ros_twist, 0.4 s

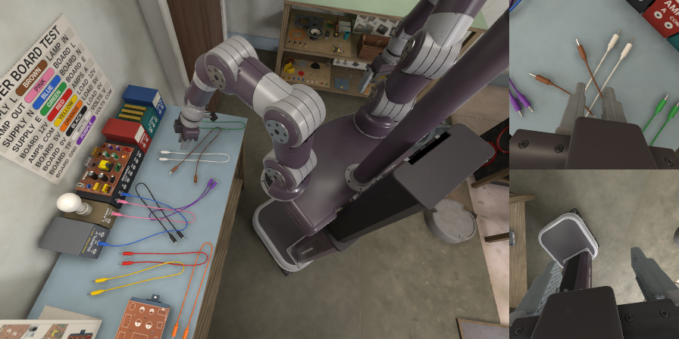R 189 -354 225, 0 0 -100, -35 -94 0, 94. L 424 359 119, 9 39 -91, 97 -25 -1, 25. Base. Camera -104 428 872, 35 -27 -90, -56 -82 4

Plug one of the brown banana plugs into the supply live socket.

right_twist: {linear: {x: 0.000, y: 0.000, z: 0.000}, angular: {x: 0.00, y: 0.00, z: 0.00}}
right_gripper: {position: 0.094}
left_twist: {linear: {x: -0.045, y: 0.012, z: -0.017}, angular: {x: 0.06, y: 0.00, z: 0.69}}
left_gripper: {position: 0.022}
cmd_vel: {linear: {x: 0.000, y: 0.000}, angular: {z: 0.000}}
